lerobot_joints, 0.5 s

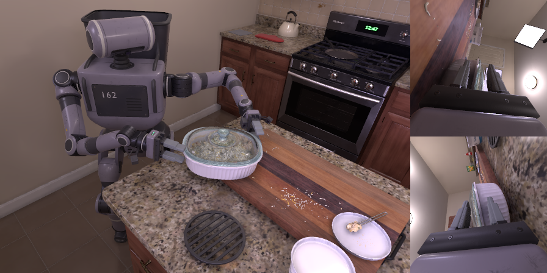R joints 48 -14 -54 84 -140 36 86, 446 266 112, 33 94 -10, -3 -10 -99, 40. L joints 98 135 -105 127 -24 2 15, 344 554 116, 99 10 -7, 7 1 100, 40. Torso joints 320. Camera 1197 304 707, -82 5 -57, 2 100 4
{"right_j1.pos": 48.3, "right_j2.pos": -13.7, "right_j3.pos": -53.9, "right_j4.pos": 84.0, "right_j5.pos": -139.8, "right_j6.pos": 35.8, "right_j7.pos": 86.0, "right_grip.pos": 42, "left_j1.pos": 97.9, "left_j2.pos": 135.1, "left_j3.pos": -104.5, "left_j4.pos": 126.5, "left_j5.pos": -24.5, "left_j6.pos": 1.7, "left_j7.pos": 14.8, "left_grip.pos": 43, "t1.pos": 320.1}

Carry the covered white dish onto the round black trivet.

{"right_j1.pos": 48.2, "right_j2.pos": -13.7, "right_j3.pos": -53.9, "right_j4.pos": 84.1, "right_j5.pos": -139.8, "right_j6.pos": 35.8, "right_j7.pos": 86.0, "right_grip.pos": 0, "left_j1.pos": 97.9, "left_j2.pos": 135.1, "left_j3.pos": -104.5, "left_j4.pos": 126.6, "left_j5.pos": -24.5, "left_j6.pos": 1.8, "left_j7.pos": 14.9, "left_grip.pos": 0, "t1.pos": 320.1}
